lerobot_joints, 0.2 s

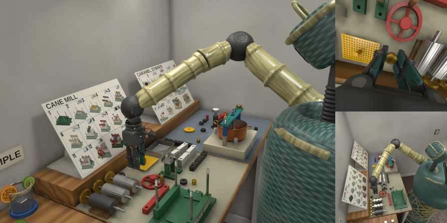R joints 125 -5 63 92 -52 -64 53, 610 286 66, 0 0 -100, -45 89 0, 24. Torso joints 512. Base. Camera -284 712 632, 79 -51 -34, -55 -83 -3
{"j1.pos": 124.9, "j2.pos": -5.2, "j3.pos": 62.9, "j4.pos": 92.2, "j5.pos": -52.0, "j6.pos": -64.0, "j7.pos": 53.0, "grip.pos": 22, "t1.pos": 512.4, "forward.pos": 0.0, "left.pos": 0.0, "turn_left.pos": 0.0}

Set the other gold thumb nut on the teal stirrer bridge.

{"j1.pos": 127.0, "j2.pos": -2.7, "j3.pos": 65.0, "j4.pos": 93.2, "j5.pos": -50.8, "j6.pos": -66.8, "j7.pos": 50.4, "grip.pos": 17, "t1.pos": 510.5, "forward.pos": 0.1, "left.pos": 0.0, "turn_left.pos": 0.0}
